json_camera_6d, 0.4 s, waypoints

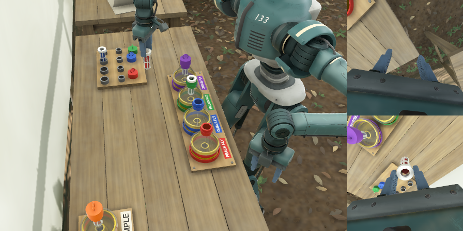R -103 -247 1361, -2 70 72, -40 65 -65, 37. L 270 168 1066, -1 71 71, 80 43 -42, 59. Base. Camera 1053, 0 -70 -71
{"right": {"position": [-0.103, -0.247, 1.361], "rotation": [0.917, 0.296, -0.268, -0.399, 0.651, -0.645], "gripper": 0.037}, "left": {"position": [0.270, 0.168, 1.066], "rotation": [0.601, -0.563, 0.567, 0.799, 0.430, -0.420], "gripper": 0.059}, "base": [0.000, 0.000, 0.000]}

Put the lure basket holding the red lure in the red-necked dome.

{"right": {"position": [-0.009, -0.157, 1.275], "rotation": [0.917, 0.294, -0.270, -0.399, 0.646, -0.651], "gripper": 0.034}, "left": {"position": [0.270, 0.168, 1.066], "rotation": [0.602, -0.563, 0.566, 0.798, 0.431, -0.421], "gripper": 0.059}, "base": [0.000, 0.000, 0.000]}
